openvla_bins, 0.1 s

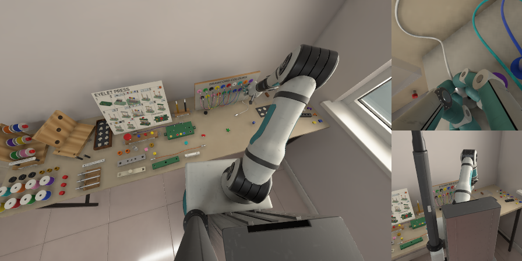R 378 -280 965, -15 -7 99, -22 -97 -11, 30, tips 0 28 100, 8 -5 144, 12 17 147, -13 17 146, -7 -6 144. Base. Camera 837, 0 -48 -88

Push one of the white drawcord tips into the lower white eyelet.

129 129 127 128 128 128 42 128 128 128 128 128 128 128 128 128 128 128 128 128 128 128 128 128 128
